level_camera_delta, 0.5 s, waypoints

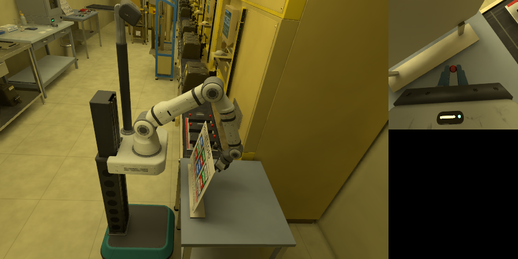R 204 941 972, -45 88 18, 41 2 91, 17. Base. Camera 1048, 6 56 83, 99 -10 0

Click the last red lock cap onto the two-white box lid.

R465487692504530505491 B500500500
